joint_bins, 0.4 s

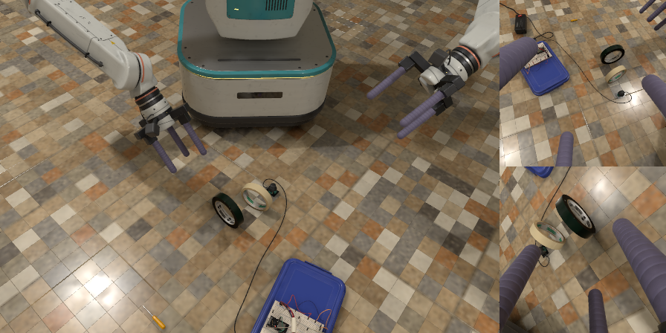R joints 129 76 27 134 61 32 7, 504 -211 192, 43 47 -77, 73 -68 -1, 83. L joints 143 78 35 114 130 51 -55, 578 240 385, 32 -76 -56, -82 -52 24, 116. Torso joints 41. Camera 1142 -127 915, -64 8 -77, 7 100 4

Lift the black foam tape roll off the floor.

80 81 157 116 57 126 232 158 129 128 128 128 128 128 129 255 128
